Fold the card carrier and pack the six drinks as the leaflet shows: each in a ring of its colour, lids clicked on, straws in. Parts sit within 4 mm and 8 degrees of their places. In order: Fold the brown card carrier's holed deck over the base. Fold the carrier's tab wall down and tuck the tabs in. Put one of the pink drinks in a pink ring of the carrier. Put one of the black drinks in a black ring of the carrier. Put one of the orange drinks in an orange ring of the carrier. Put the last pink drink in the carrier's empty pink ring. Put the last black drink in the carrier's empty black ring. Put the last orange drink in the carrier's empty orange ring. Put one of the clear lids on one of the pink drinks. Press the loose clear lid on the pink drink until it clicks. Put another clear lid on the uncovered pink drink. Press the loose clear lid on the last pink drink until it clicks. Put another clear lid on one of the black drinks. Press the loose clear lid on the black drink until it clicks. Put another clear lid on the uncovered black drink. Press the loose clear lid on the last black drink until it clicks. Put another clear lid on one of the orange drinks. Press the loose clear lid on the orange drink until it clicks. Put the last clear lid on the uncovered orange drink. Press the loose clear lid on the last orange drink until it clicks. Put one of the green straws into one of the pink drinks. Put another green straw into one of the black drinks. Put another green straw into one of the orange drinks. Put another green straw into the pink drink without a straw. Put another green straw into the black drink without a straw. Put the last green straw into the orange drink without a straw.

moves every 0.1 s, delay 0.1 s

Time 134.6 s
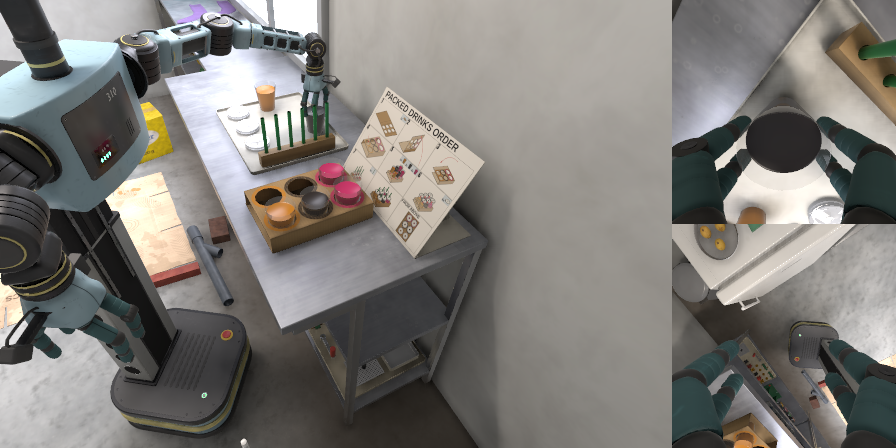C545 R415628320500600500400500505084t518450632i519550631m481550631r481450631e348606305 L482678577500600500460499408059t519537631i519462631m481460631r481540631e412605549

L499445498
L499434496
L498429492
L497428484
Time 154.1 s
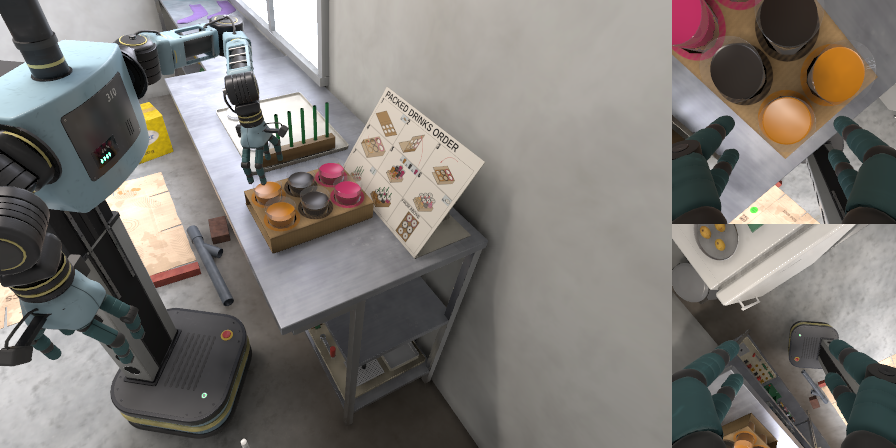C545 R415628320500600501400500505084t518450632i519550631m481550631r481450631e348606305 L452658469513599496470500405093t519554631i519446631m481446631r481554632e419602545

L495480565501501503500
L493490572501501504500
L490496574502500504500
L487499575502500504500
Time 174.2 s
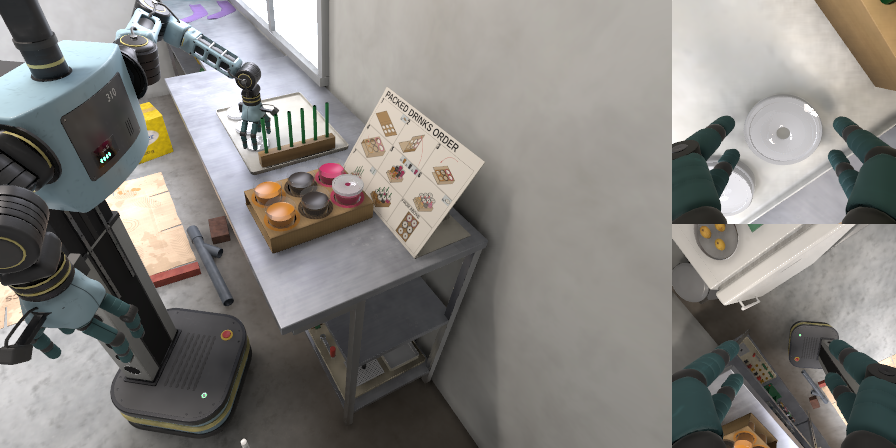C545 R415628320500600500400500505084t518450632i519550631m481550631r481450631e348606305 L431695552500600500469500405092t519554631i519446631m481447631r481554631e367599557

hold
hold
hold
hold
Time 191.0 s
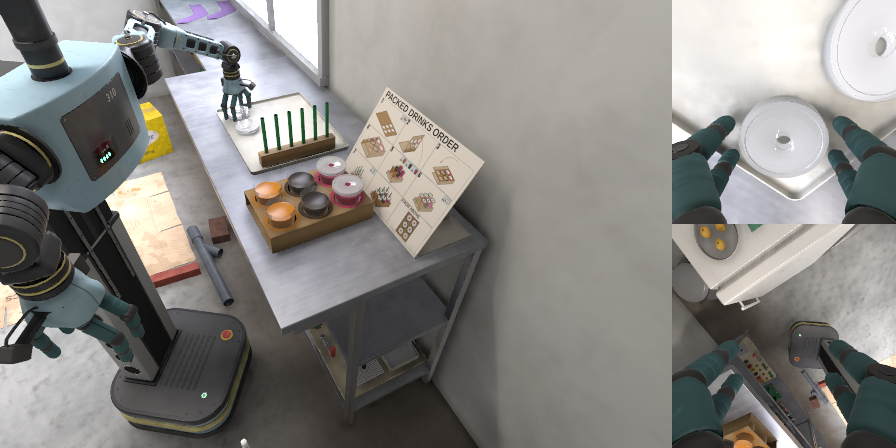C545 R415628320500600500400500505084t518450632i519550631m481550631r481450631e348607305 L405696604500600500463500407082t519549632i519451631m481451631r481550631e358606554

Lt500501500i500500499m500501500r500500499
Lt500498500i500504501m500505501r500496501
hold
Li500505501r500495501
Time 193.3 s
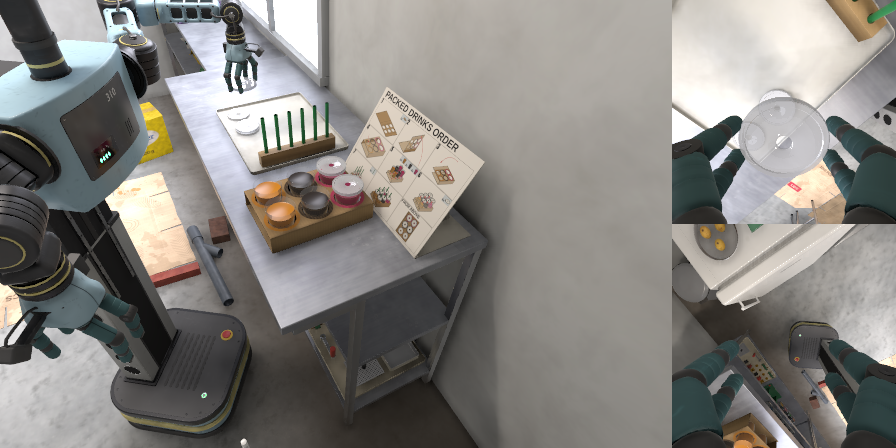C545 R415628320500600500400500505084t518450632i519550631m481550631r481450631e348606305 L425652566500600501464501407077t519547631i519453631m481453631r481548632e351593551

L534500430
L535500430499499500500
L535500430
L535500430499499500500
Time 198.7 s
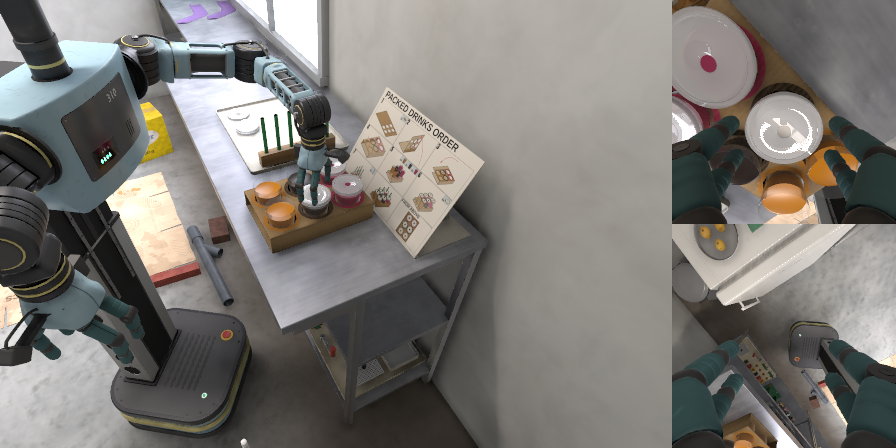C545 R415628320500600501400500505084t518450632i519550631m481550631r481450631e348607305 L485669455500600500469500405084t519550631i519450631m481450631r481550631e441612518

hold
hold
hold
Lt500495500i500506500m500505500r500494500
Lt500489500i500512500m500511500r500489500
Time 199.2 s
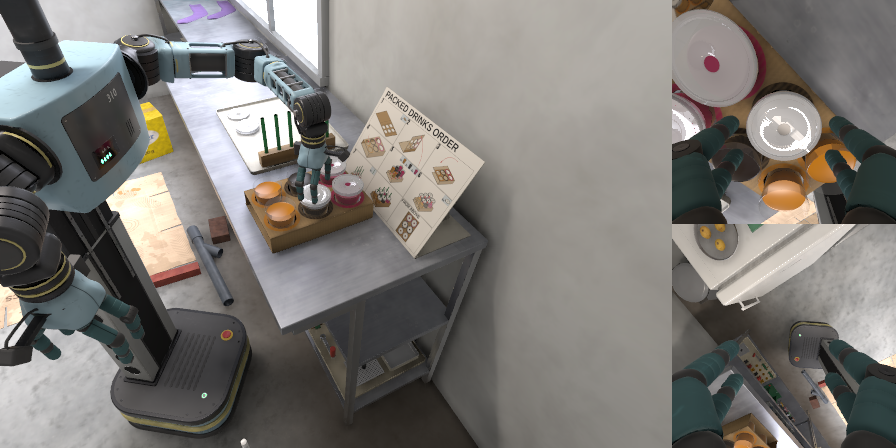C545 R415628320500600501400500505084t518450632i519550631m481550631r481450631e348607305 L485668455500600500469500405083t519549631i519451631m481451631r481550631e441612518

Lt500489500m500511500r500489500
Lt500489500i500511500m500511500r500489500
Lt500488500i500512500m500511500r500489500
Lt500488500i500512500m500512500r500488500
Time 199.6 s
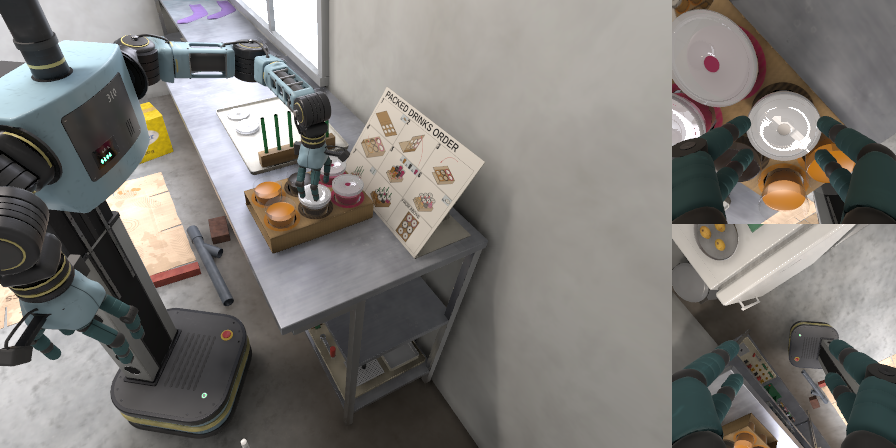C545 R415628320500600501400500505084t518450632i519550631m481550631r481450631e348607305 L485668455500600500469500405055t519535631i519464631m481463631r481537631e441612518

Lt500493500i500511500m500511500r500488500
Lt500494500i500505500m500505500r500495500
Lt500499500i500501500
Lt500489497i500514496m500515496r500486496
L499501501t500498499i500502499m500503499r500498499
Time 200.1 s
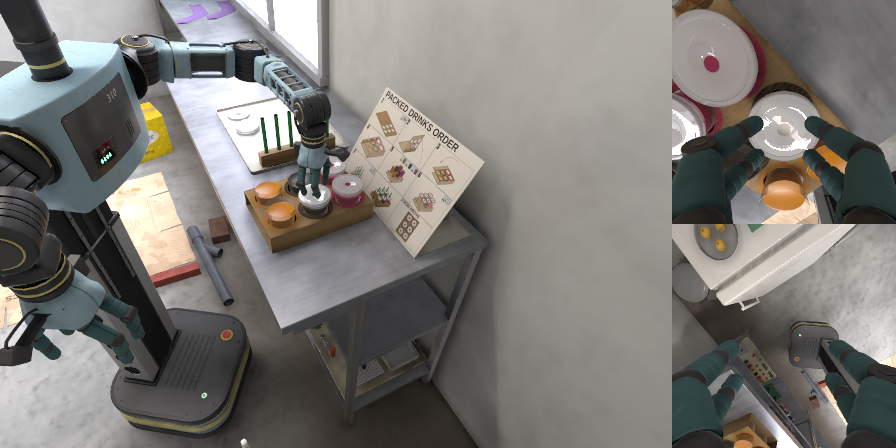C545 R415628320500600501400500505084t518450632i519550631m481550631r481450631e348607305 L485668455500600500469500405037t519526631i519473631m481472632r481528631e441612518

L500505501m500501500r500499500
L500510501t500504501i500495501
L500513501i500497501m500497501
L499514501
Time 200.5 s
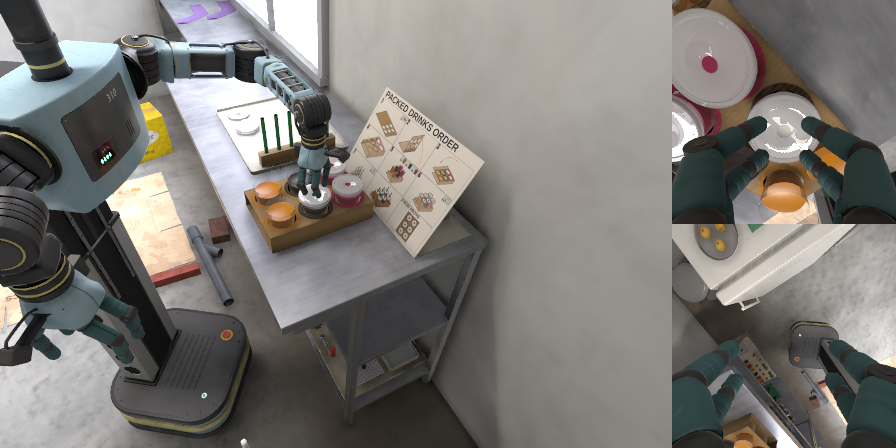C545 R415628320500600501400500505084t518450632i519550631m481550631r481450631e348607305 L485670455500600500469500405033t519524631i519476630m481476631r481524631e441613518

L499514501
L499513501
L499514501
L499513502
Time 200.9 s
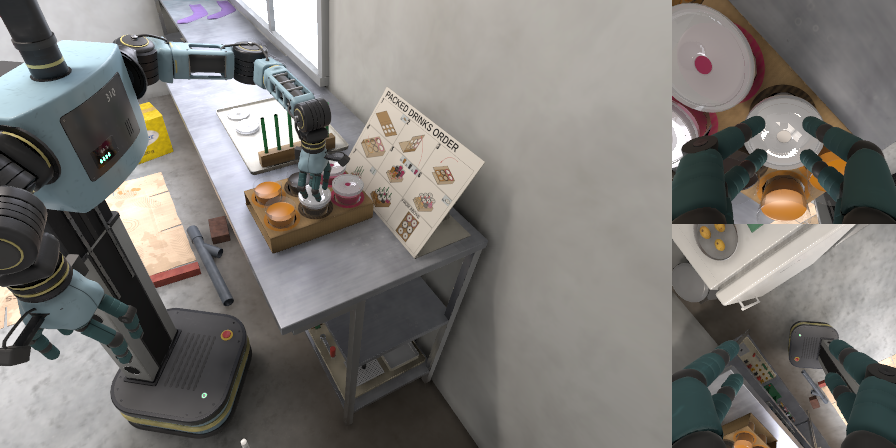C545 R414628320500600501400500505084t518450632i519550631m481550631r481450631e348606305 L485672455500600500469500405034t519524631i519474631m481475631r481524630e441613517

L499507502t500501501
L499499502i500501501r500502501
L499492502
L499486502r500502501
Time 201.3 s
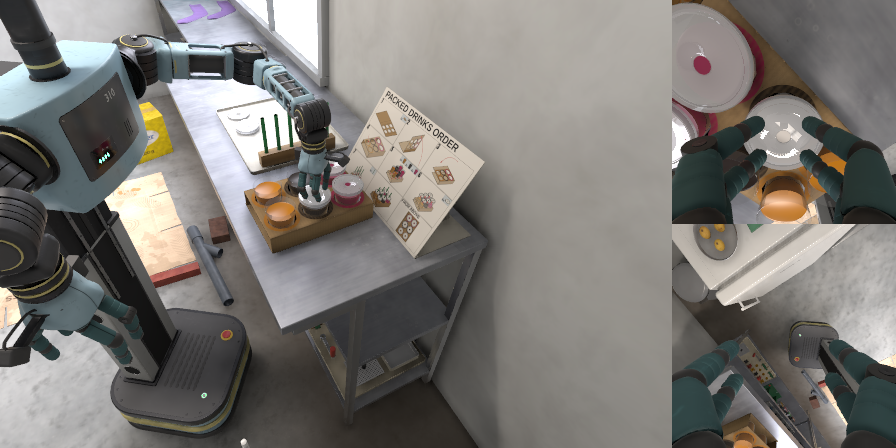C545 R415628320500600501400500505084t518450632i519550631m481550631r481450631e348607305 L486672455500600500468500405034t519525631i519475631m481475631r481525631e441613518

L498485501
Lr500499500
Lr500499500
hold
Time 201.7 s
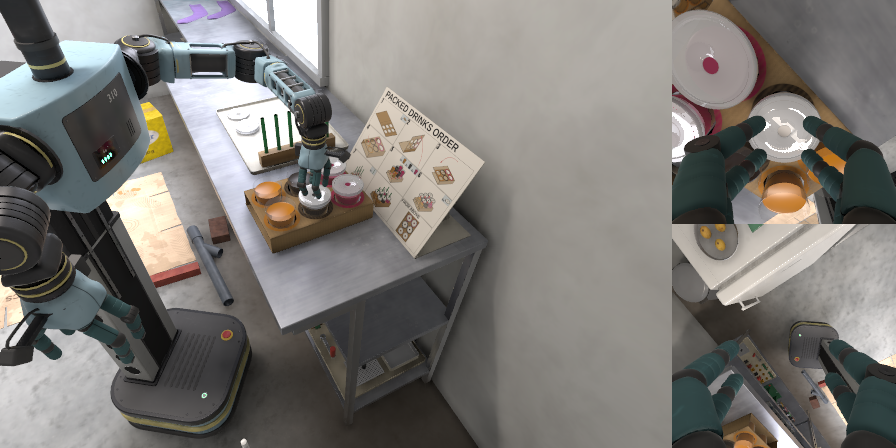C545 R415628320500600501400500505084t518450632i519550631m481550631r481450631e348607305 L485668455500600500469500405034t519525631i519475632m481475631r481526631e441612518

hold
hold
hold
L499489502t500505500i500494500m500495500r500505500
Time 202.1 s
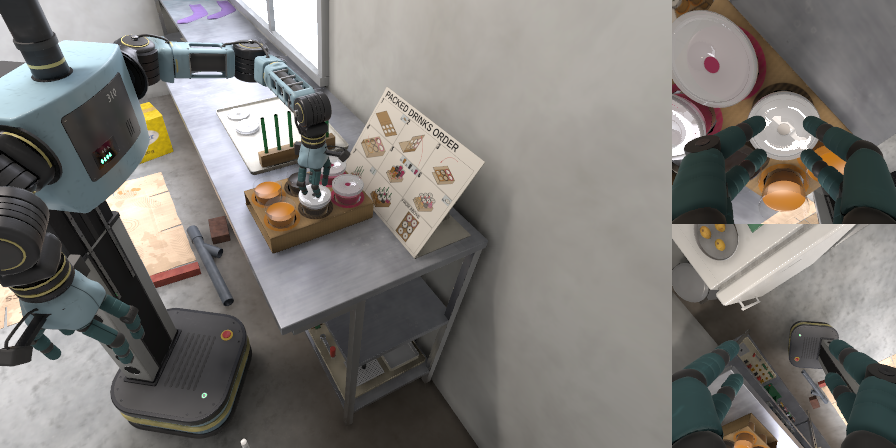C545 R415628320500600501400500505084t518450632i519550631m481550631r481450631e348607305 L486668455500600500469500405034t519525631i519475632m481475631r481525631e441612518

L498478504500499500500t500517500i500483500m500483500r500517500
L494464510500494500500t500528500i500472500m500472500r500529500
L489456518500489500500
L485459527500483500500i500484499r500516499
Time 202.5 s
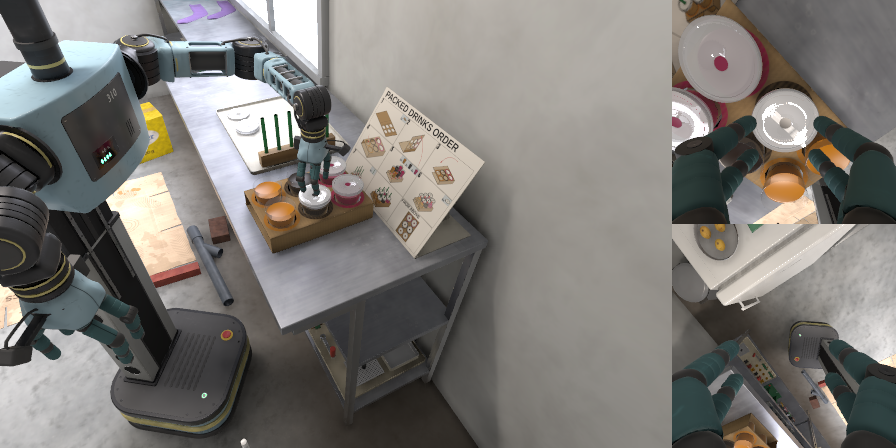C545 R415628320500600501400500505084t518450632i519550631m481550631r481450631e348607305 L485661457500600500471500404073t519546632i519457632m481457632r481543632e440609521

L481468534500479500500
L479481538500476500500
L478489539500475500500
L478495540500475501500
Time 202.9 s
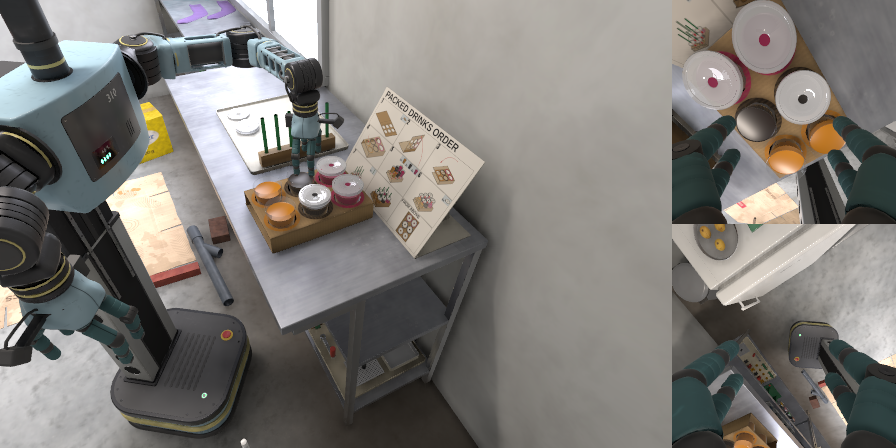C545 R415628320500600501400500505084t518450632i519550631m481550631r481450631e348607305 L479652467501600500493500400091t519554631i519446631m481447631r481554631e434606531

L477498540500475501500
L477500540500474501500
L477500540501474501500
L478500540501475501500
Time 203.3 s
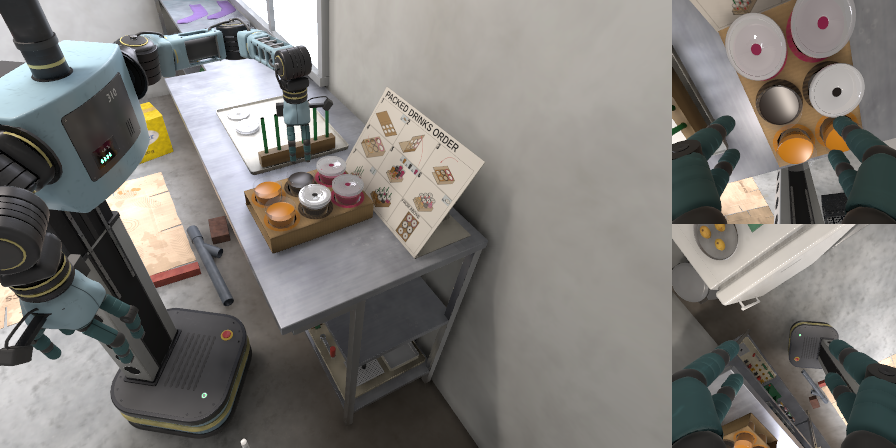C545 R415628320500600501400500505084t518450632i519550631m481550631r481450631e348607305 L473651479501600499521499402092t519554631i519446631m481447631r481554631e425605541

L478499539501475501500
L478500539500475500500
L478500539500475500500
L478500539500475500500
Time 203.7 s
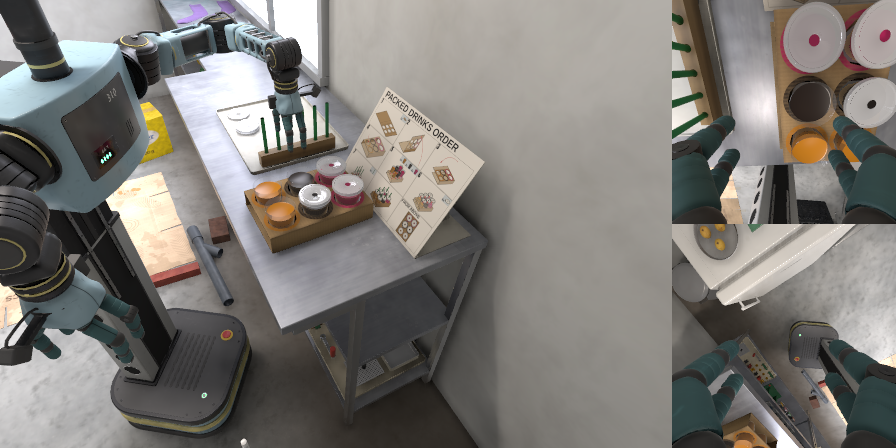C545 R415628320500600501400500505084t518450632i519550631m481550631r481450631e348607305 L466651491500600500547500412092t519554631i519446631m481447631r481554631e413604549

L477500539500475501500
L477500539500475501500
L478500539500475501500
L478499539501475500500
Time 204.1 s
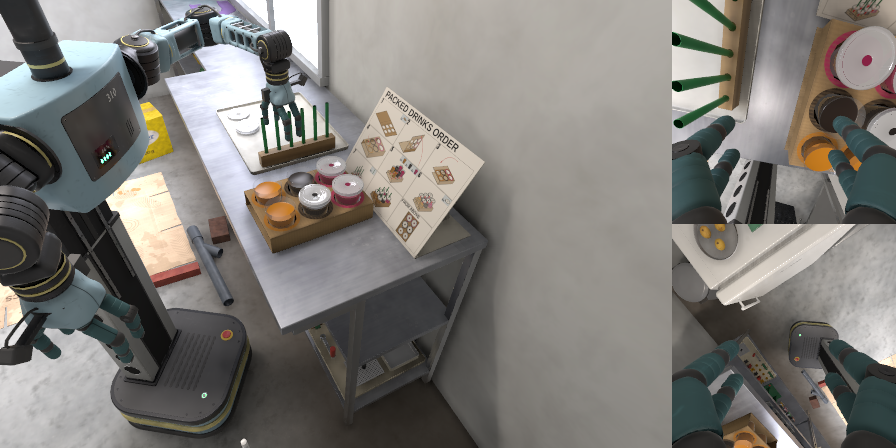C545 R415628320500600501400500505084t518450632i519550631m481550631r481450631e348607305 L459651504500600499569499427092t519554631i519446631m481447631r481554631e400601555

L478499539501475500500
L478499539500475500500
L478500539500475500500
L478500539500475501500
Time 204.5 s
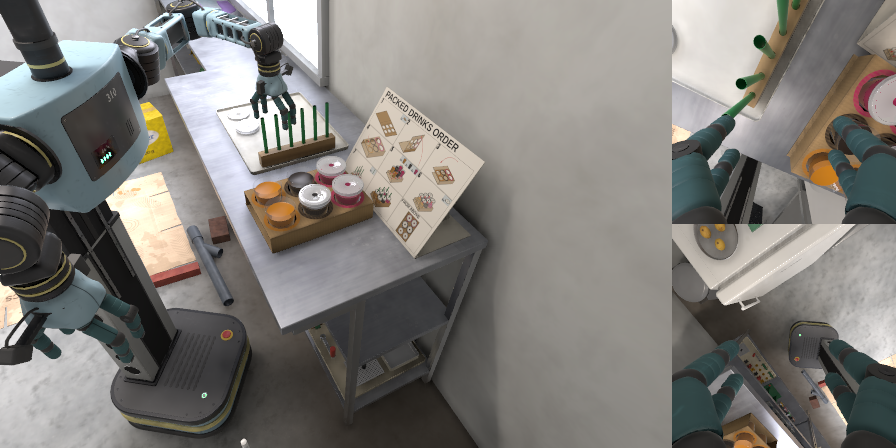C545 R415628320500600501400500505084t518450632i519550631m481550631r481450631e348607305 L453651516501600500586499449092t519554631i519446631m481447631r481554631e386598557

L477500539500475501500e461495501
L477500539500475501500
L477500539501475500500
L476501541501475500500
